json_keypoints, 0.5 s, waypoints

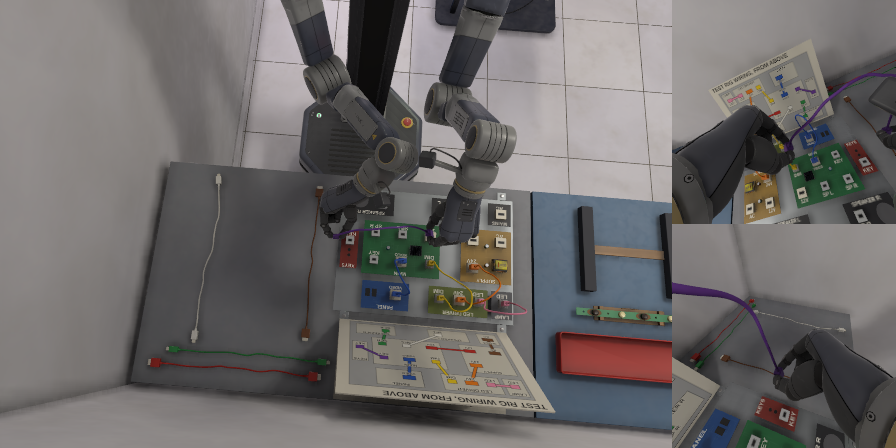R 577 -61 171, 58 1 -82, 2 -100 0, 3, tips 16 33 124, 16 58 126, 6 44 66, -10 42 58, -21 41 53. L 580 137 271, 3 -25 -97, -100 -9 0, 2, tips 15 -35 124, 16 -60 125, 7 -44 65, -10 -42 58, -21 -41 52. Base. Camera 811 -47 1206, -24 -1 -97, -9 100 1
{"right": {"points": [508.0, -62.4, 268.6, 576.8, -49.3, 170.6, 577.3, -71.9, 170.5], "thumb": [15.6, 33.4, 123.7], "index": [15.9, 58.0, 125.5], "middle": [6.1, 43.9, 65.7], "ring": [-10.4, 42.0, 58.5], "little": [-21.5, 40.7, 52.6]}, "left": {"points": [577.0, 166.9, 387.4, 569.3, 136.1, 271.2, 591.2, 138.1, 271.3], "thumb": [15.2, -35.0, 124.4], "index": [15.9, -59.9, 125.3], "middle": [6.6, -44.0, 64.9], "ring": [-10.0, -41.9, 58.2], "little": [-21.3, -40.7, 52.3]}, "base": [0.0, 0.0, 0.000]}

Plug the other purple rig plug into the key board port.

{"right": {"points": [477.4, -23.7, 204.6, 557.6, -19.8, 114.9, 557.6, -39.9, 116.2], "thumb": [16.6, 42.4, 121.7], "index": [16.9, 49.0, 122.5], "middle": [6.1, 44.9, 63.7], "ring": [-10.4, 42.9, 56.3], "little": [-21.5, 41.7, 51.6]}, "left": {"points": [578.4, 139.9, 381.7, 571.7, 109.2, 265.4, 591.6, 110.9, 265.5], "thumb": [15.0, -44.0, 121.4], "index": [16.9, -50.9, 122.3], "middle": [6.6, -45.3, 62.7], "ring": [-10.0, -42.9, 56.2], "little": [-21.4, -41.0, 51.6]}, "base": [0.1, -0.3, 0.001]}
